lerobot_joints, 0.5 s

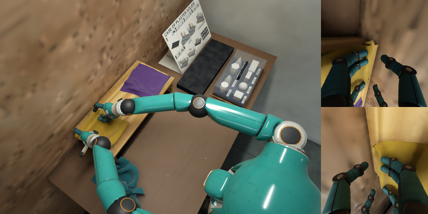R joints 98 18 -90 33 -101 30 44, 793 -7 183, 75 24 -61, -64 4 -77, 28, tips 0 -23 146, 12 22 147, -12 22 147. L joints 106 32 -113 55 -112 30 80, 782 121 184, 79 -4 -62, 62 15 77, 28, tips 0 23 146, 12 -22 146, -12 -22 147. Torso joints 478. Base. Camera 216 242 1121, 31 -41 -86, -83 -55 -4
{"right_j1.pos": 97.8, "right_j2.pos": 18.2, "right_j3.pos": -90.0, "right_j4.pos": 32.9, "right_j5.pos": -100.5, "right_j6.pos": 30.4, "right_j7.pos": 44.1, "right_grip.pos": 22, "right_thumb_x.pos": 0.0, "right_thumb_y.pos": -22.8, "right_thumb_z.pos": 145.5, "right_index_x.pos": 11.5, "right_index_y.pos": 22.0, "right_index_z.pos": 146.9, "right_middle_x.pos": -11.5, "right_middle_y.pos": 21.9, "right_middle_z.pos": 146.6, "left_j1.pos": 105.6, "left_j2.pos": 32.4, "left_j3.pos": -112.7, "left_j4.pos": 54.7, "left_j5.pos": -111.5, "left_j6.pos": 30.4, "left_j7.pos": 80.4, "left_grip.pos": 22, "left_thumb_x.pos": 0.0, "left_thumb_y.pos": 23.3, "left_thumb_z.pos": 145.8, "left_index_x.pos": 11.5, "left_index_y.pos": -22.5, "left_index_z.pos": 146.3, "left_middle_x.pos": -11.5, "left_middle_y.pos": -21.9, "left_middle_z.pos": 146.5, "t1.pos": 478.1, "forward.pos": 0.0, "left.pos": 0.0, "turn_left.pos": 0.0}

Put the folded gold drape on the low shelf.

{"right_j1.pos": 101.7, "right_j2.pos": 25.9, "right_j3.pos": -90.3, "right_j4.pos": 46.4, "right_j5.pos": -99.8, "right_j6.pos": 38.9, "right_j7.pos": 49.8, "right_grip.pos": 22, "right_thumb_x.pos": 0.0, "right_thumb_y.pos": -22.7, "right_thumb_z.pos": 145.6, "right_index_x.pos": 11.5, "right_index_y.pos": 21.8, "right_index_z.pos": 147.0, "right_middle_x.pos": -11.5, "right_middle_y.pos": 22.0, "right_middle_z.pos": 146.9, "left_j1.pos": 109.2, "left_j2.pos": 37.4, "left_j3.pos": -110.0, "left_j4.pos": 61.3, "left_j5.pos": -100.7, "left_j6.pos": 35.1, "left_j7.pos": 70.0, "left_grip.pos": 23, "left_thumb_x.pos": 0.0, "left_thumb_y.pos": 23.3, "left_thumb_z.pos": 145.8, "left_index_x.pos": 11.5, "left_index_y.pos": -21.8, "left_index_z.pos": 146.4, "left_middle_x.pos": -11.5, "left_middle_y.pos": -22.1, "left_middle_z.pos": 146.8, "t1.pos": 478.3, "forward.pos": -0.2, "left.pos": -0.1, "turn_left.pos": 0.0}
